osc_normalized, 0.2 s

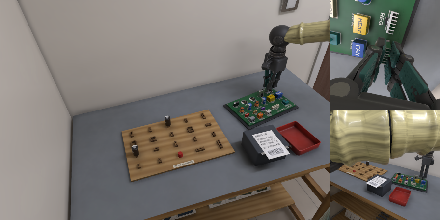R 684 -582 64, 0 -1 -100, 97 -25 0, 10. Base. Camera 171 311 766, 65 -40 -65, -59 -80 -9

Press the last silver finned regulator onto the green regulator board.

[-0.002, -0.003, 0.003, 0.000, 0.000, 0.000, 0.99, 0.000, 0.000, 0.000]
